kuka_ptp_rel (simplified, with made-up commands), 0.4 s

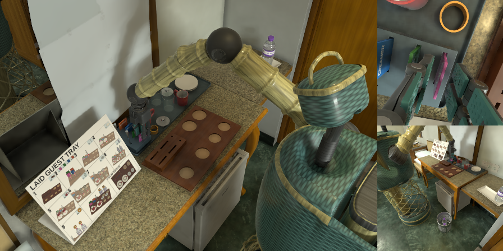R joints 129 -14 11 85 0 -42 104, 813 22 835, -1 0 -100, -100 -8 1, 28. Torso joints 568. Base. Camera -113 799 2178, 44 -52 -74, -76 -65 0

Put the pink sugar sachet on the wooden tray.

PTP_REL {A1 -0.37, A2 -0.09, A3 -0.10, A4 -0.08, A5 0.04, A6 0.28, A7 -0.02}
